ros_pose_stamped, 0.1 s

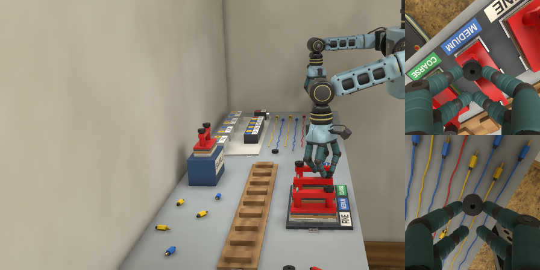R 371 -453 133, 0 0 -100, -92 -39 0, 22, tips 19 -19 131, 19 20 131, -19 13 129, -19 -13 130. L 364 563 106, 0 0 -100, 60 80 0, 21, tips 19 18 131, 19 -19 131, -19 -7 127, -19 8 128. Base. Camera 382 2104 596, 19 -95 -24, -98 -18 -6
right_pose: {position: {x: 0.3715, y: -0.4530, z: 0.1334}, orientation: {x: 0.833, y: -0.553, z: 0.002, w: 0.001}}
right_gripper: {position: 0.0218}
right_thumb: {thumb_x: 0.0188, thumb_y: -0.0185, thumb_z: 0.1311}
right_index: {index_x: 0.0186, index_y: 0.0195, index_z: 0.1310}
right_middle: {middle_x: -0.0186, middle_y: 0.0129, middle_z: 0.1294}
right_ring: {ring_x: -0.0186, ring_y: -0.0127, ring_z: 0.1295}
left_pose: {position: {x: 0.3643, y: 0.5630, z: 0.1060}, orientation: {x: 0.318, y: 0.948, z: 0.002, w: 0.000}}
left_gripper: {position: 0.0210}
left_thumb: {thumb_x: 0.0190, thumb_y: 0.0182, thumb_z: 0.1311}
left_index: {index_x: 0.0186, index_y: -0.0191, index_z: 0.1306}
left_middle: {middle_x: -0.0186, middle_y: -0.0070, middle_z: 0.1275}
left_ring: {ring_x: -0.0186, ring_y: 0.0079, ring_z: 0.1277}
base: {forward: 0.0000, left: 0.0000, turn_left: 0.000}

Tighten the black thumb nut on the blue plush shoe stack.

right_pose: {position: {x: 0.3715, y: -0.4528, z: 0.1335}, orientation: {x: 0.833, y: -0.553, z: 0.002, w: 0.001}}
right_gripper: {position: 0.0063}
right_thumb: {thumb_x: 0.0188, thumb_y: -0.0145, thumb_z: 0.1300}
right_index: {index_x: 0.0186, index_y: 0.0127, index_z: 0.1290}
left_pose: {position: {x: 0.3557, y: 0.5563, z: 0.1045}, orientation: {x: 0.585, y: 0.811, z: 0.001, w: 0.000}}
left_gripper: {position: 0.0060}
left_thumb: {thumb_x: 0.0185, thumb_y: 0.0121, thumb_z: 0.1290}
left_index: {index_x: 0.0186, index_y: -0.0121, index_z: 0.1285}
left_middle: {middle_x: -0.0186, middle_y: -0.0104, middle_z: 0.1285}
left_ring: {ring_x: -0.0186, ring_y: 0.0114, ring_z: 0.1287}
base: {forward: -0.0001, left: 0.0002, turn_left: 0.000}
